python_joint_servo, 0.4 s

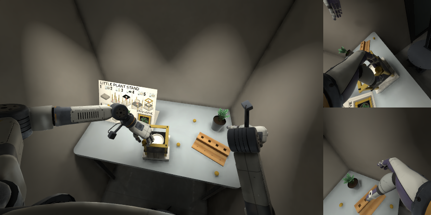R joints 6 13 -17 130 -32 -102 103, 498 -270 1161, 64 6 -76, 9 -100 0, 96, tips 15 -12 123, 21 106 124, 4 106 125, -13 107 122, -28 104 102. L joints 61 54 -93 101 102 -45 -62, 430 170 1009, -1 1 -100, 8 100 1, 30, tips 14 -25 124, 24 -70 126, 7 -70 125, -10 -40 65, -21 -39 59. Torso joints 938. Base. Camera 127 15 1647, 65 13 -75, 19 -98 0
right.servo_j([0.100, 0.220, -0.294, 2.263, -0.561, -1.779, 1.790])
right.gripper.move(0.096)
right.move_thumb(0.015, -0.012, 0.123)
right.move_index(0.021, 0.106, 0.124)
right.move_middle(0.004, 0.106, 0.125)
right.move_ring(-0.013, 0.107, 0.122)
right.move_little(-0.028, 0.104, 0.102)
left.servo_j([1.067, 0.943, -1.627, 1.758, 1.778, -0.789, -1.091])
left.gripper.move(0.030)
left.move_thumb(0.014, -0.025, 0.124)
left.move_index(0.024, -0.070, 0.126)
left.move_middle(0.007, -0.070, 0.125)
left.move_ring(-0.010, -0.040, 0.065)
left.move_little(-0.021, -0.039, 0.059)
torso.move(0.938)
base.move(0.000, 0.000, 0.000)

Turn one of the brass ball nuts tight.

right.servo_j([0.100, 0.220, -0.296, 2.263, -0.564, -1.780, 1.790])
left.servo_j([0.889, 1.048, -1.509, 1.973, 1.080, -0.588, -0.075])
left.gripper.move(0.029)
left.move_thumb(0.015, -0.024, 0.124)
left.move_ring(-0.010, -0.040, 0.066)
